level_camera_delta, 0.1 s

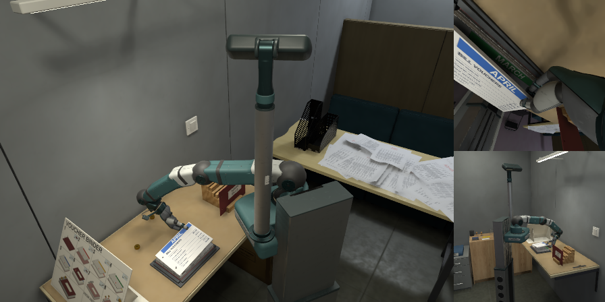R -228 1104 1066, 88 6 -47, 8 96 27, 3, tips 16 38 124, 21 54 125, 4 57 126. Base. Camera 1188, -2 54 84, 100 4 0

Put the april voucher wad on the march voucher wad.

R508500509502503507497t499503499i500498499m500498499 B500500500
